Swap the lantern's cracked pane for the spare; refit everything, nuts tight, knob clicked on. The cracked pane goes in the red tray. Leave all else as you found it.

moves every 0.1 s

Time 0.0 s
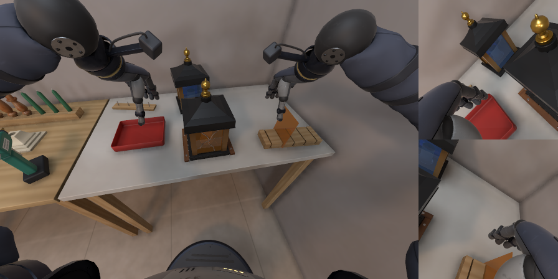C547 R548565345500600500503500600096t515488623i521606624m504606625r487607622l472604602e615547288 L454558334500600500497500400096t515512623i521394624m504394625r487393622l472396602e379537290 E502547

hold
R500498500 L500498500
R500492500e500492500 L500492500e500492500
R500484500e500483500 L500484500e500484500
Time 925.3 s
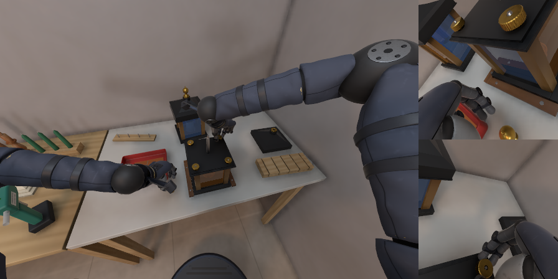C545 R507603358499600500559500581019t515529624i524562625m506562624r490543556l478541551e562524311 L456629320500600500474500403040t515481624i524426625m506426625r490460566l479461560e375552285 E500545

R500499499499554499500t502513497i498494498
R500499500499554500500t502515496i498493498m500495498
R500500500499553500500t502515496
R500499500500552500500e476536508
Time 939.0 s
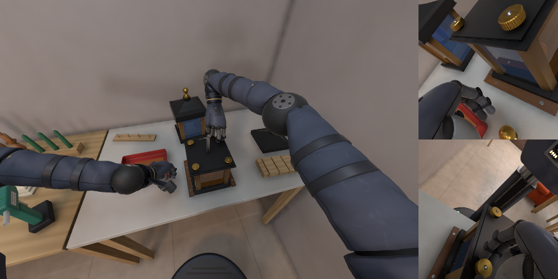C545 R507604357500600500513500401018t516530624i523563625m506563624r490540565l479539559e539547316 L457629320500600500474500403040t515481624i524426625m506426625r490460566l479461560e375552285 E500545

Rt503534485i498483494m499485493l501500497
Rt503532486r500500497
R500499499500504500500t502531487i497483494r500500497l501501497
R500499498500522500500t502527489i497485495m500487495
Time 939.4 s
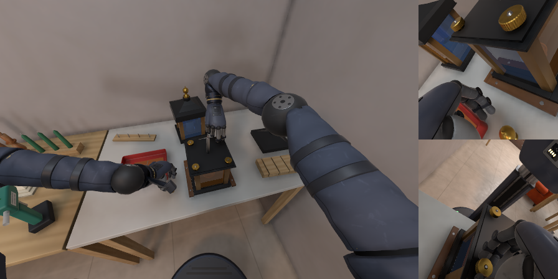C545 R507604357500600500507500400016t516531624i524563625m505562624r491540561l479540555e539547316 L457629320500600500474500403040t515481624i524426625m506426625r490460566l479461560e375552285 E500545

R501500499500541500500t501522492i498489497m500491497r500500497l500500498e544502505
R501499499500551500500t500517495i498492498m501494498l500500498
R501499499500553500500t500512497i499494499m501496499r499500497l500500498
R500499499500554501500t501508498i499496499m500497499l500501498
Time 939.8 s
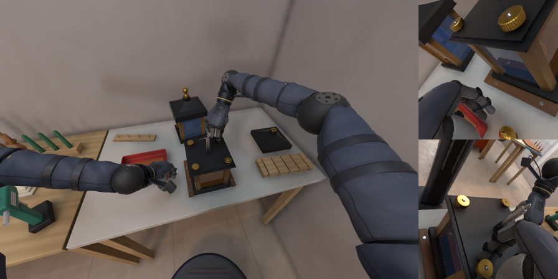C545 R507604357501600500447501415018t514530624i524562625m506563625r490540559l479540553e559547317 L456629320500600500474500403040t515481624i524426625m506426625r490460566l479461560e375552285 E500545

R500499500500554501500t502506498i499497499m500498499r500501498
R500499500500554501500t502505499i499499500m500499500l500501499
R500500500500553501500t502504499r500502500l500501500e549484481
R500499500500553501500t502508498i499496499m500497499l500500501
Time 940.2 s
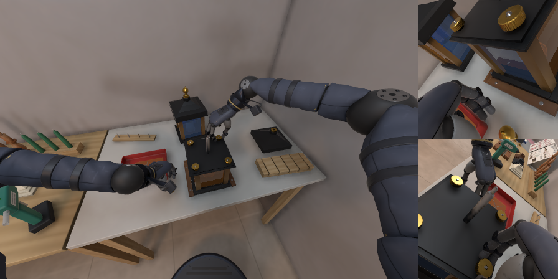C545 R507604357501600500403501477020t514529624i523563626m506564625r490541557l478541552e583542311 L456629320500600500474500403040t515481624i524426625m506426625r490460566l479461560e375552285 E500545

R500499500500551501500t503510497i499494498m500495498e525465481
R500499500501547501500r500501499l500500499
R499500499501543500500t503513497i499493498m500494498
R499500499500537500500t502516495i499491497m499492497e469438486
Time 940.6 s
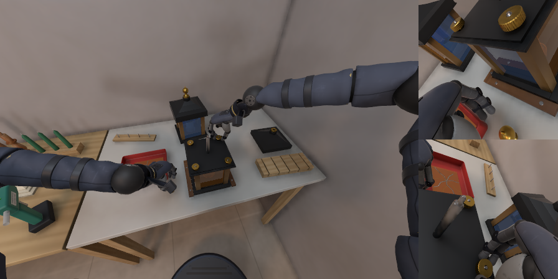C545 R506604357500600500414500550018t515529624i523562625m506563625r490543556l478541551e587525304 L456629320500600500474500403040t515481624i524426625m506426625r490460566l479461560e375552285 E500545

R499499499500528501500t502518495i499490497m499492497
R500499500500521500500t503517495i499491497e461458488
R501499500500518500500t504516496i498492498m500493498e469472491
R501499500500517500500t504514496i498493498m500494498e480484495
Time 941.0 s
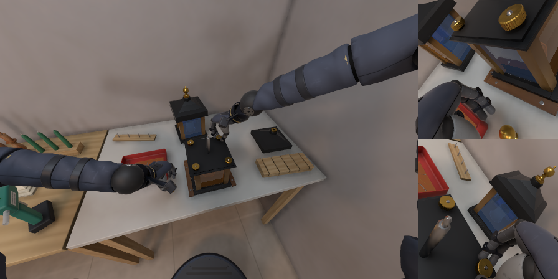C545 R507604357500600500433500574018t515530624i524563625m506563625r490543556l478541551e572507299 L457629320500600500474500403040t515481624i524426625m506426625r490460566l479461560e375552285 E500545

R500499499500517500500t503512497i499494498m500495498l500501500e488491497
R500500499500519499500t502508498i499494498m500496499e491495499
R500500499500525499500t501507499i499495499m500497499e498503503
R500500500500533500500t501506499l501500500e505513508
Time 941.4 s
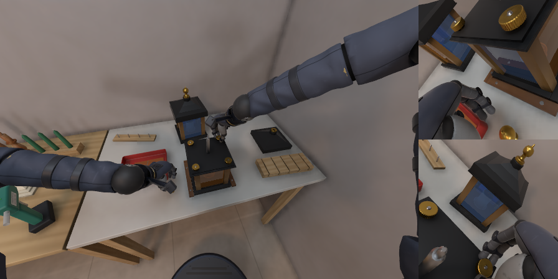C545 R507604357500600500460500592019t515529624i524563626m506563625r490543556l478542551e569505299 L457629320500600500474500403040t515481624i524426625m506426625r490460566l479461560e375552285 E500545

R500500500500538501500t502505499i499496499l501499501e505521513
R500500500500544500500t502505499m500498499r500499501e500528518
R500500500500550500500t502504499i499497499r500499502l500499502e489531521
R500500500500553500500t501503499i500497499r500499503l500499503e482537523
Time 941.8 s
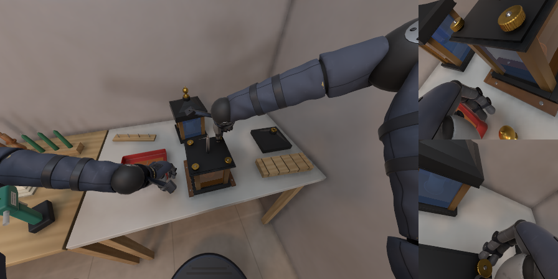C545 R507603358499600501526500597020t515528625i523563626m506563625r490542558l478541553e569515306 L456629320500600500474500403040t515481624i524426625m506426625r490460566l479461560e375552285 E500545

R500500500499554499500i500498499m500499500r500499503e477541523
R500500499499554500500t501503499r500499503l501499503
R500500499499553500500t502507498i499497499m500498499l501500501
R500500499499553499500t502511498i499495499m500496499r499501499l500500499
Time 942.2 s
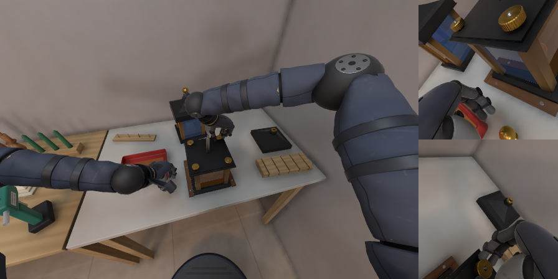C545 R507603357499600501586500551020t515528624i524563625m506563625r490541561l479540555e557528313 L456629320500600500474500403040t515481624i524426625m506426625r490460566l479461560e375552285 E500545

R500500499499553499500t503515496i499494498m500494498r499501497
R499500500499553500500t503517495i499492497m500493497l500501498e471529506
R500500500500553501500t502514496i499493498m500494498r500501497l501501498e478535506
R501500500500553500500t502510497i499494498m500495498l501501498e475521501
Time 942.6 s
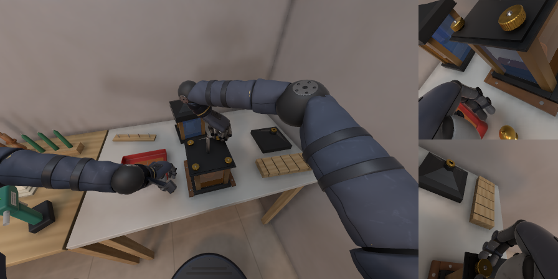C545 R507604357499600500597501475018t515529624i524562625m506562625r490542558l478541553e544540316 L456629320500600500474500403040t515481624i524426625m506426625r490460566l479461560e375552285 E500545

R500500500499548500500t501507499i499496499m500497499l500500499e475506496
R500499500500529500500t501503500i500499500m500499500r500500501l500500501
R500500500t501500500i500501500m500501500
Rt500498500i500502500m500502500r500499501
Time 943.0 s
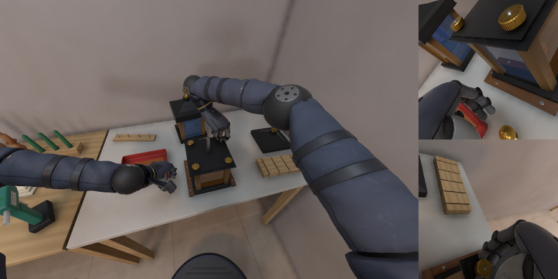C545 R507604357500600500582500443021t515528625i524563625m506563625r490542558l478541553e538542315 L457629320500600500474500403040t515481624i524426625m506426625r490460566l479461560e375552285 E500545

Rt500497500i500504500m500504500
Rt500496500i500505500m500506500r500500501l500499501
R500500500500500500500r500500502l500498503
Ri500503500
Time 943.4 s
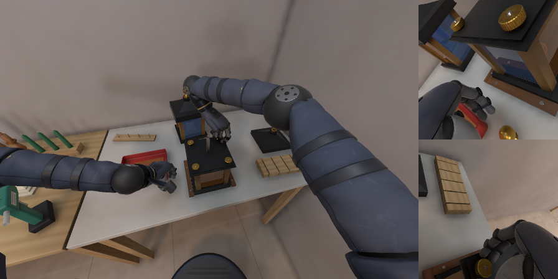C545 R507604357500600500582500443030t515524625i524568625m506569625r490542560l478540555e538542315 L457629320500600500474500403040t515481624i524426625m506426625r490460566l479461560e375552285 E500545

Rr500500502l501499503
Rr500500502l501499503
R500500500500495500500
R500500500500475500500r500500502e512498502
R501500500500456500500r500500502l500500501e525500504
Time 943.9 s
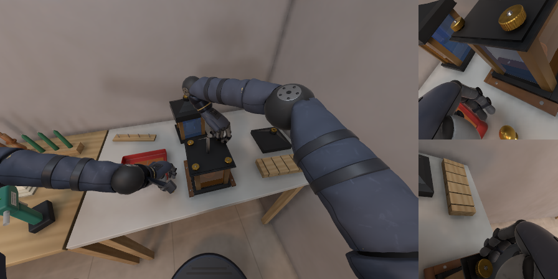C545 R507604357500600500590500456031t515523625i524570625m506570625r490541563l479538558e540542315 L457629320500600500474500403040t515481624i524426625m506426625r490460566l479461560e375552285 E500545

R500499499500447500500r500500502l500501501e529489501
R500499500501445500500r500500502
R501499500501445500500e532476496
R500500499500446500500r500499501
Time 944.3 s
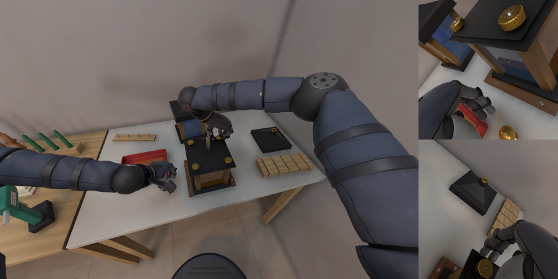C545 R507603358500600500597500524031t515523625i524570625m506570625r490541565l478539559e553535315 L456629320500600500474500403040t515481624i524426625m506426625r490460566l479461560e375552285 E500545

R500500499500446500500r500499501
R501500499500445500500
R501500499500445500500
R501500500500445500500
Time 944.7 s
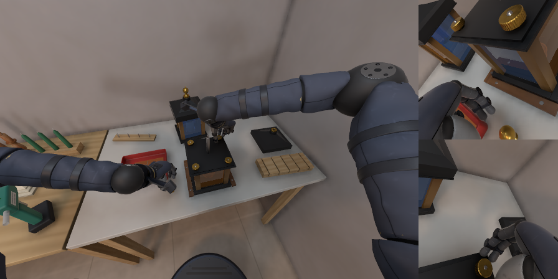C545 R507604357500600500541500591031t515523625i524570625m506570625r490540566l478539559e571531312 L456629320500600500474500403040t515481624i524426625m506426625r490460566l479461560e375552285 E500545

R500500500500446501500e548503486
R500500500500447501500
R500499500500452501500
R501500500500457501500
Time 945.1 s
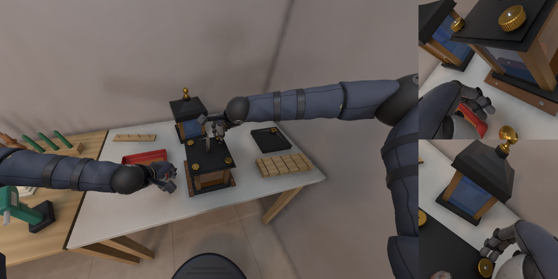C545 R506604357500600500466500594031t515523625i524570625m506570625r490540566l478539559e588534307 L456629320500600500474500403040t515481624i524426625m506426625r490460566l479461560e375552285 E500545

R501500501500460501500e518507492
R501500502500463501500
R500500502500466501500
R500500501499466500500e502518503
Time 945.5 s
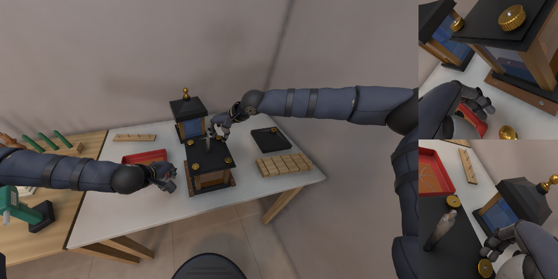C545 R507603357500600500421500562031t515523625i524570625m506570625r490540566l478539559e595538304 L457629320500600500474500403040t515481624i524426625m506426625r490460566l479461560e375552285 E500545

R501500501500464500500
R500500501500462501500
R500501500500460500500
R500500500500454500500e475521514
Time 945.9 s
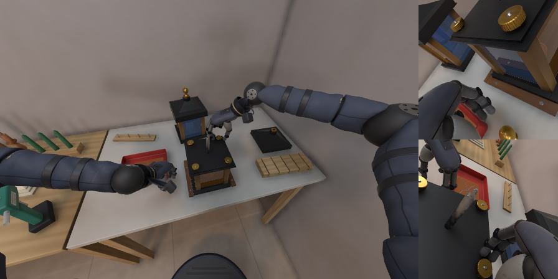C545 R507604357500600500402500519031t515523625i524570625m506570625r490540566l478539559e592549308 L456629320500600500474500403040t515481624i524426625m506426625r490460566l479461560e375552285 E500545

R500500500500449500500
R499500500501446500500
R499501500501445500500e443506519
R499501500500445499500
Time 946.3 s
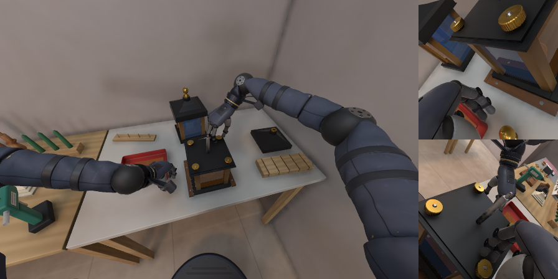C545 R507604357499600500421499439031t515523625i524570625m506570625r490540566l478539559e573555315 L456629320500600500474500403040t515481624i524426625m506426625r490460566l479461560e375552285 E500545

R500500500500448499500t500506500i500495500m500495500
R500500500501458499500
R500499500501467499500t500506500i499495500m500495500e460493501 Le501500500
R501499500501471498500t500508498i499497499m500497499
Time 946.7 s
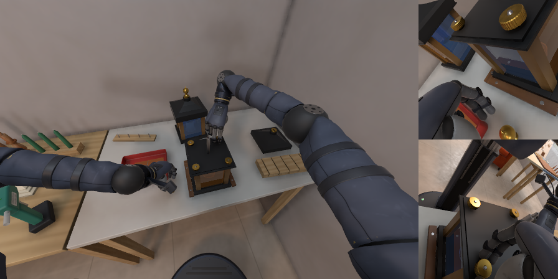C545 R507604357498600499472499404023t515527625i524565625m506565625r490540566l478539559e552554317 L457630320500600500474500403040t515481624i524426625m506426625r490460566l479461560e375552285 E500545

R500499500501476498500t502522493i498491497m500492496r500500497l501500498e470488498 Le500500499
R500500500501486498500t502524492i499491497m500491496
R500499500t502526490i499490497m500491496r500500497l501500497
Rt501526489i499489496m499491496r500500497
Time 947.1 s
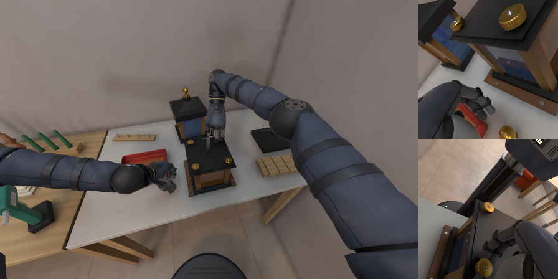C545 R507604357499600499495499400018t517530624i524563625m506562624r490540563l479539557e544551317 L457629320500600500474500403040t515481624i524426625m506426625r490460566l479461560e375551285 E500545

Rt500527490i498487496m499489496l500500498
R500499499501507499500t500525491i498488496m499490496r500500497l500500498
R500499499501527499500t500524492i498489497r500500497l500500498
R500499499501545499500t500522492i498491497m500492497l500501498e553498501
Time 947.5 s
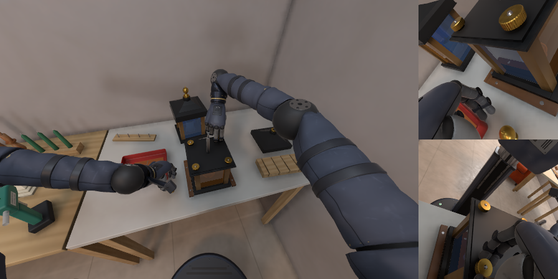C545 R507604357499600500479500402017t516530624i524563625m505562624r490540560l479539554e549551317 L457629320500600500474500403040t515481624i524426625m506426625r490460566l479461560e375551285 E500545

R501499500500554499500t500518494i499493498m501495498r500501497l500501498e563493496
R500499500500556500500t499514496i499495499m501496499l500501498
R500499499500556500500t500511497i499496499m500496499l500501498
R500499499500556501500t500510498i499496499r499501499e559488482
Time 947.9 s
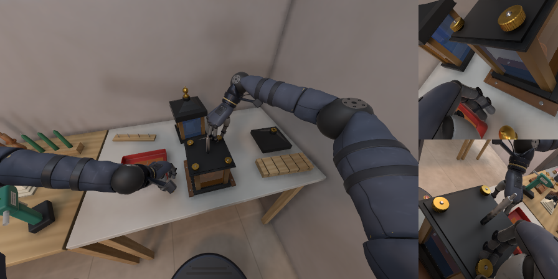C545 R507604357501600500415501447019t514530624i524563625m506563625r490541557l478541552e575549314 L456629320500600500474500403040t515481624i524426625m506426625r490460566l479461560e375551285 E500545

R500499500501555501500t501509498i499497499m500496499l500501499
R500499500500553501500m500497499r500501499e536474481
R500499500500547501500t501507498i500498499m500498499r500502499
R500499500500541500500r500501500
